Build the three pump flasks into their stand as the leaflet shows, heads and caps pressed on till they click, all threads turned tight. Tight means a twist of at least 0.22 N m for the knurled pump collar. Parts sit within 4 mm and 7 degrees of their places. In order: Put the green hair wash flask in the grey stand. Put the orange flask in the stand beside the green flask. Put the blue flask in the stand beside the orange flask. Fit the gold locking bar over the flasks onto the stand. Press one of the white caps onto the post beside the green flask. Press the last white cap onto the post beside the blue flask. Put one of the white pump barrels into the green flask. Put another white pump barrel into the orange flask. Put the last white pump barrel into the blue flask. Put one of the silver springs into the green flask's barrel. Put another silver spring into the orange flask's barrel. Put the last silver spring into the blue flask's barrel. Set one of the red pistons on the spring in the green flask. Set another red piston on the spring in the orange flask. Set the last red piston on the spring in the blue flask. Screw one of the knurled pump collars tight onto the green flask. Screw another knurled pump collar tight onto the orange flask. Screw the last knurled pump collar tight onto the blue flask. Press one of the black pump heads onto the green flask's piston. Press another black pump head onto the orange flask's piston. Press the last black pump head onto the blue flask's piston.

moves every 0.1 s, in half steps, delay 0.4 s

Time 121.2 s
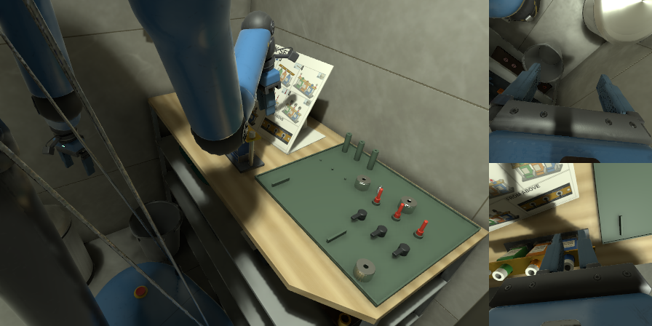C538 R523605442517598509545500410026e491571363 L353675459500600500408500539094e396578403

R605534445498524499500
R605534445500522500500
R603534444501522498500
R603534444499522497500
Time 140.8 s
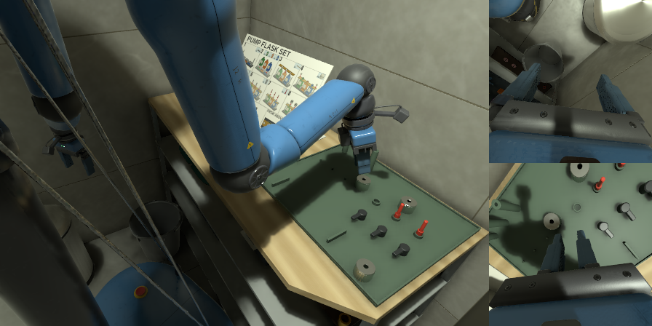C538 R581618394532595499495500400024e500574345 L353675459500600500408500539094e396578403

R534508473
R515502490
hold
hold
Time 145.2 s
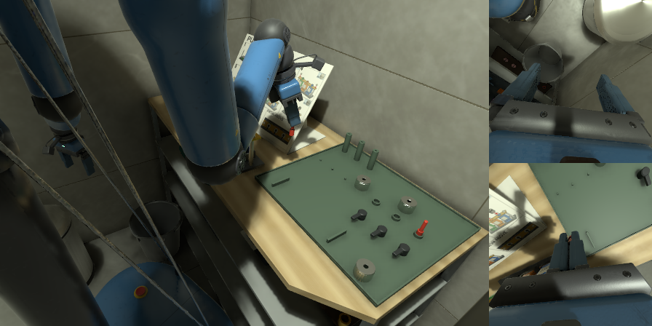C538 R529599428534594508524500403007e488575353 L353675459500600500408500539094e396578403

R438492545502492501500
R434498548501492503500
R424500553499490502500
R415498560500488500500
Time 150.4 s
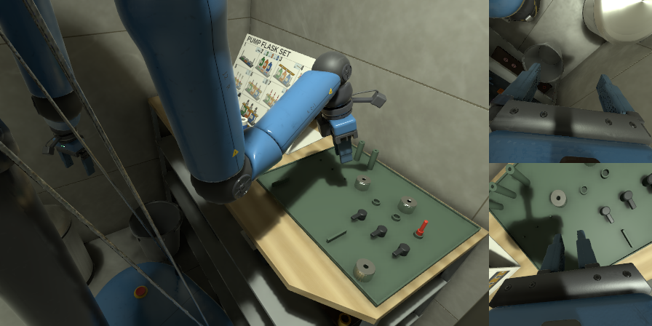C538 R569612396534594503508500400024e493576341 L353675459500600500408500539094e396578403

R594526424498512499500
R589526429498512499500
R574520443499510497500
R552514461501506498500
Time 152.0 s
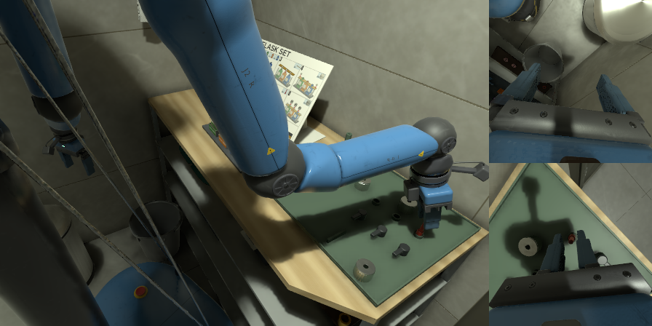C538 R607631365534594497491500400024e512572340 L353675459500600500408500539094e396578403

R500500500500500500482
hold
hold
hold
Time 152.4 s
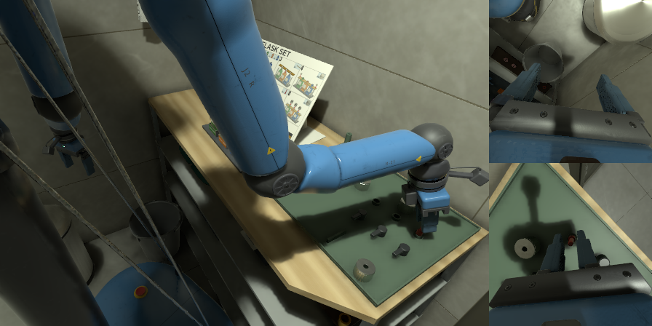C538 R607632365534594497491500400024e512572340 L353675459500600500408500539094e396578403

hold
hold
R500500500500500500497
hold
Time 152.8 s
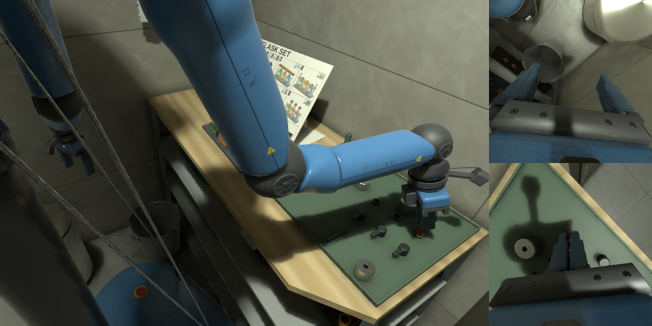C538 R607632365534594497491500400007e512572340 L353675459500600500408500539094e396578403

hold
R497476501
R490450506501496498500
R466438524500490500500
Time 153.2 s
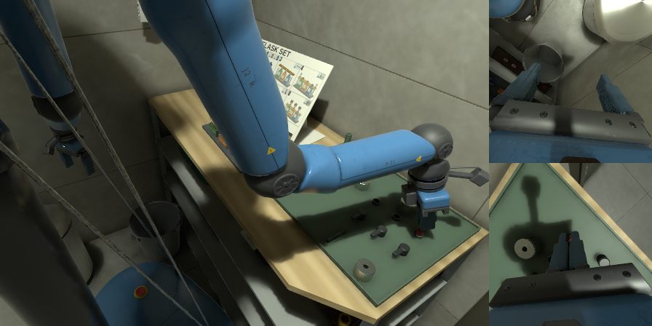C538 R607632365534594497491500400007e512572340 L353675459500600500408500539094e396578403

R440438542500484500500
R420446556500478500500
R407460562499474502500
R402470567499472502500
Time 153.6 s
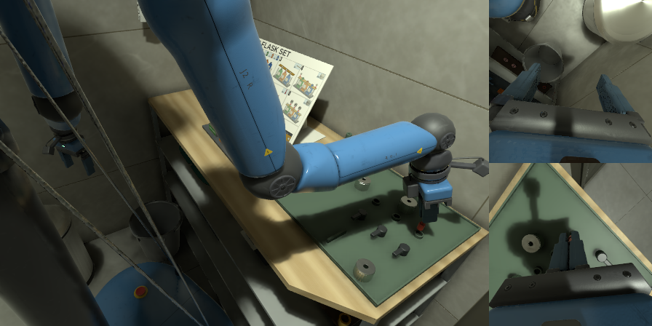C538 R604623368534594498495500400007e509573340 L353675459500600500408500539094e396578403

R401474568500472500500
R400476570500472500500
R399478569501472503500
R399478569501472503500
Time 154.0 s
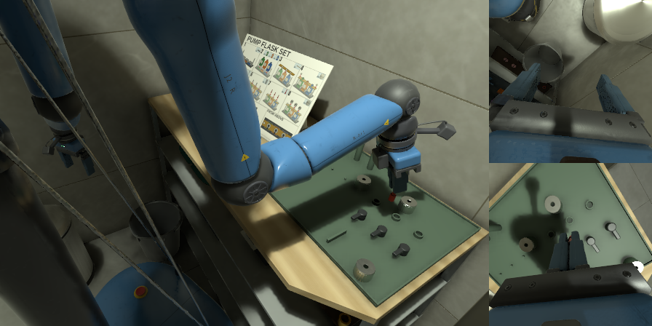C538 R584613381534594504514500401007e497576339 L353675459500600500408500539094e396578403

R399478569500472500500
R399478569500472500500
R399478569501472503500
R399476569501472503500
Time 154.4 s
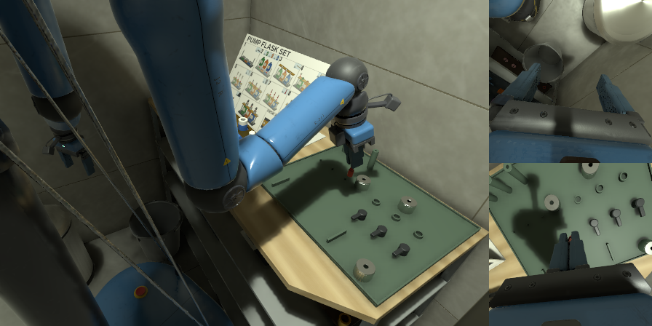C538 R562607396533594512534500406007e488577337 L353675459500600500408500539094e396578403

R400476570501470503500
R399476569501470503500
R399478569500472500500
R399476569500472500500
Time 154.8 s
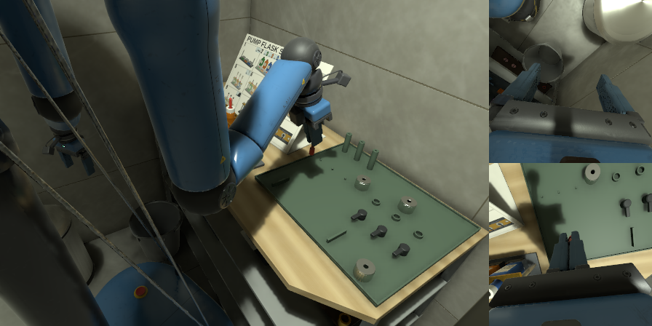C538 R540602411530594518553499415007e485578337 L353675459500600500408500539094e396578403

R400478567501472503500
R414482559501476503500
R428486549501480503500
R442494538501484503500
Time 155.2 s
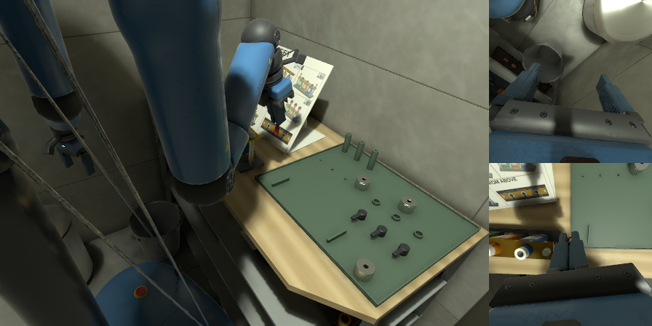C538 R518597426526594524570499429007e484577343 L353675459500600500408500539094e396578403

R456502528500488500500
R477502517
R493500505
hold
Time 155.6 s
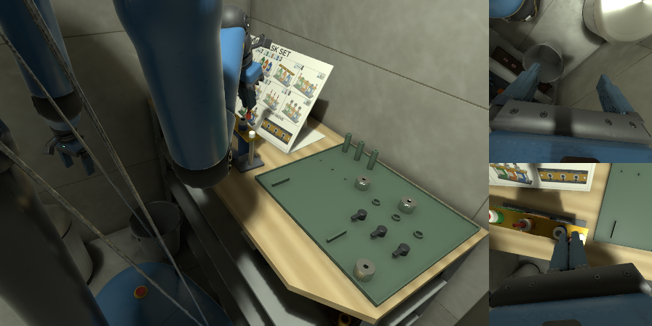C538 R501594437520594527580500441007e483576350 L353675459500600500408500539094e396578403

hold
hold
hold
R507506508
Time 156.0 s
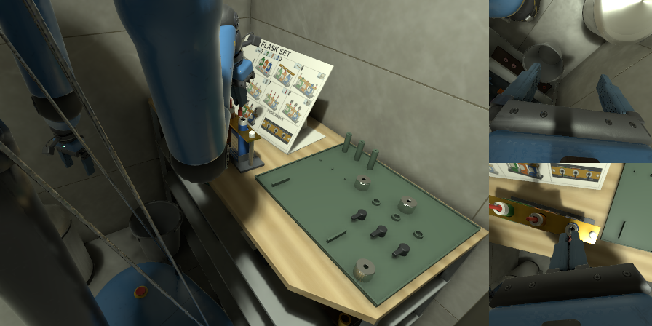C538 R498594439520594528582499443007e482575351 L353675459500600500408500539094e396578403

R513512517
R512514516
R507514508
R501514503
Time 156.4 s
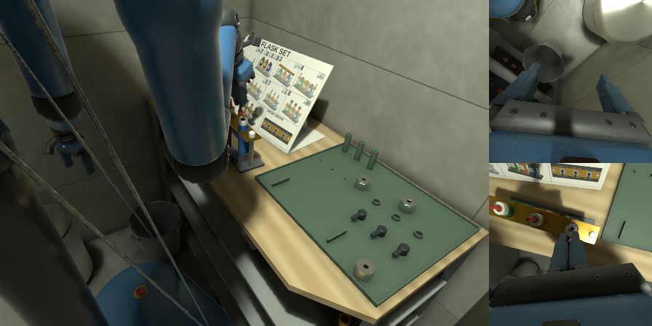C538 R499595440520594528582500443007e482575352 L353675459500600500408500539094e396578403

R500514500
R498516499
R499520497
R500522500
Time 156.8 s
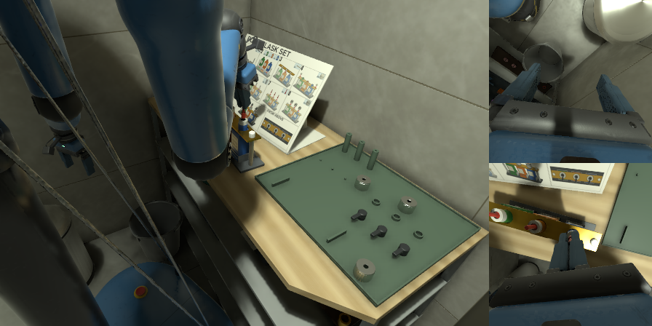C538 R501598442520594528582500443007e483575353 L353675459500600500408500539094e396578403

R502520501
R500512500
hold
hold
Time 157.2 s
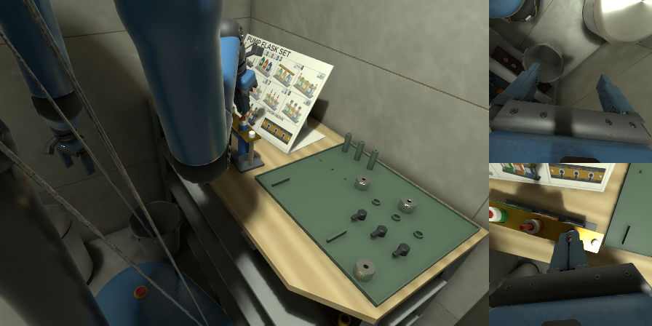C538 R500603442520594528582500443007e483575351 L353675459500600500408500539094e396578403

hold
R500500500500498500511
hold
hold
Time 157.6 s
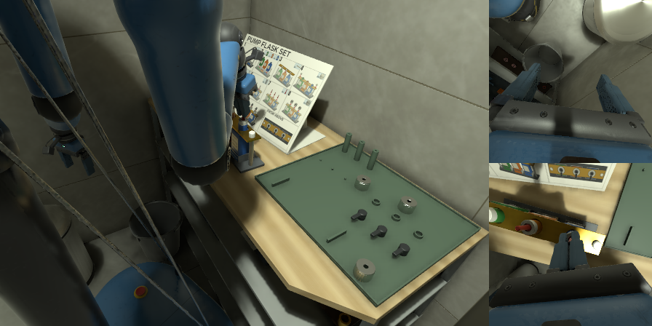C538 R500604442520594528582500443007e483575350 L353675459500600500408500539094e396578403

hold
R500488500
R500466500
R509454496499504502535
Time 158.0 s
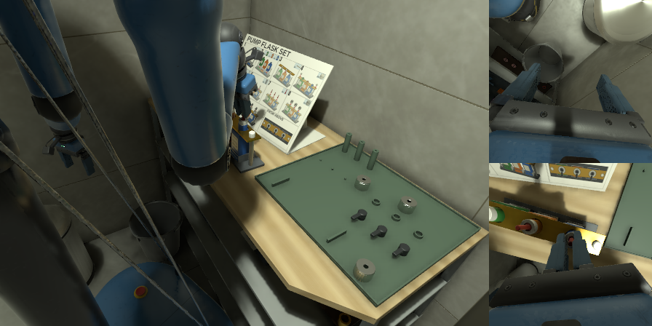C538 R500604442520594528582500443018e483576350 L353675459500600500408500539094e396578403

R525454489499508502500
R550474480495512504500
R577500470493520505500
R592520463492524507500
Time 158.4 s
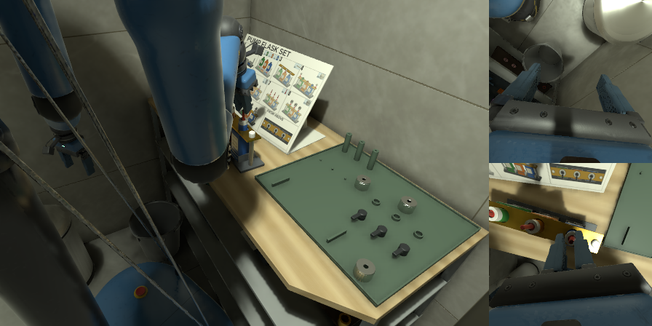C538 R501598441520594528582500442032e483575352 L353675459500600500408500539094e396578403

R599536460491526508500
R600544458491526508500
R599546460493526508500
R598546461493526508500
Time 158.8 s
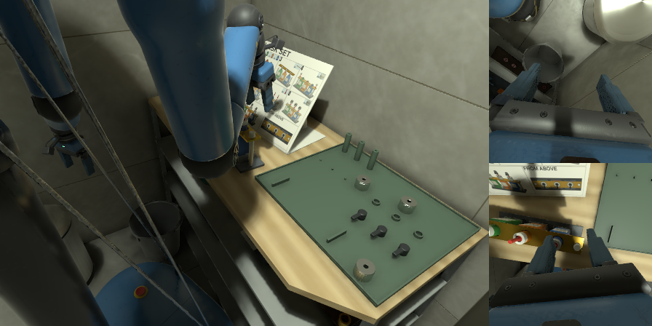C538 R516597435519596521573500432053e487575353 L353675459500600500408500539094e396578403

R596548460493526508500
R596548460493528508500
R596546460495528509500
R598546461495526509500
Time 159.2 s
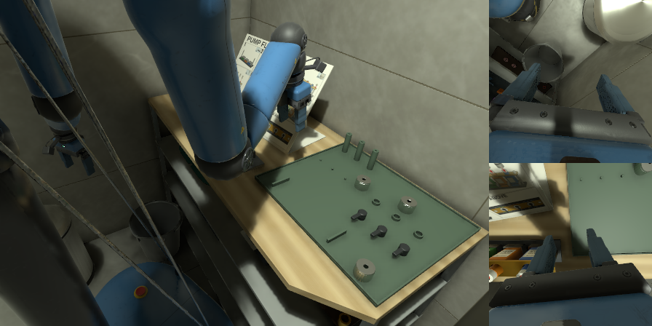C538 R539607426515598511558500418053e494574353 L353675459500600500408500539094e396578403

R598548461495526509500
R595546462497526510500
R591544465497524510500
R580538469498520508500
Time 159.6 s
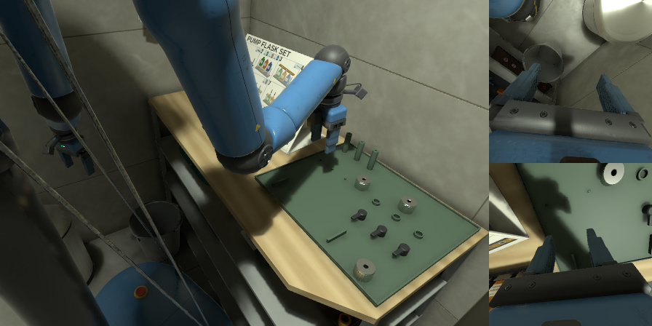C538 R560618418509599504540500408053e503571355 L353675459500600500408500539094e396578403

R558528478499516506500
R535516487499510502500
R514504496500504500500
hold
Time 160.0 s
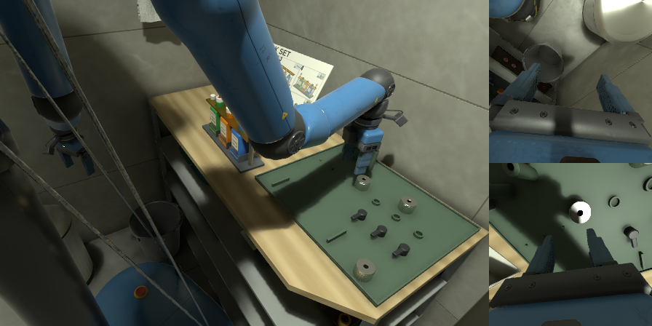C538 R580628410501600501522500403053e517565359 L353675459500600500408500539094e396578403

hold
hold
R498518499
R498536499
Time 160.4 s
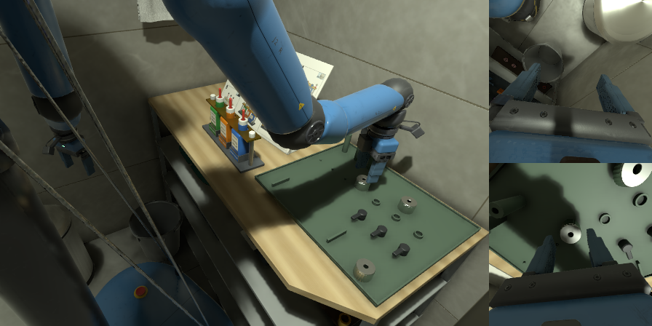C538 R585630408500600500518500402053e522562360 L353675459500600500408500539094e396578403

R498542499
R500536500
R500524500
R500510500
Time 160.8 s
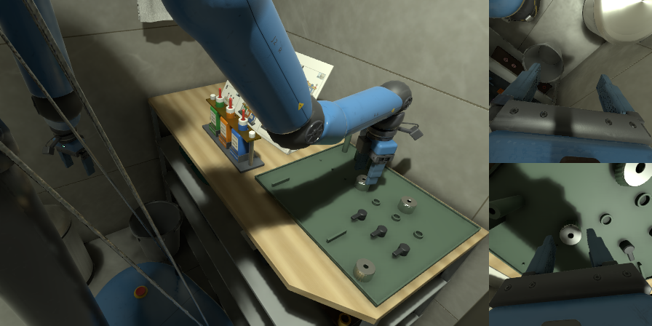C538 R584634408500600500518500402053e522562360 L353675459500600500408500539094e396578403

R500504500
hold
hold
R500498500500500500476
